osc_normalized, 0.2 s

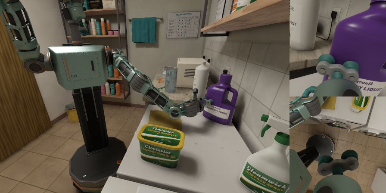R 448 27 489, 6 19 -98, 97 -24 2, 40. L 597 651 123, -23 97 -1, 97 23 1, 0. Camera 1077 -19 466, -82 41 -40, 45 89 -1

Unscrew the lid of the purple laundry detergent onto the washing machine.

[0.000, 0.000, 0.000, 0.000, 0.000, 0.000, -1.00, -0.009, -0.008, 0.002, 0.000, 0.000, 0.000, 1.00]
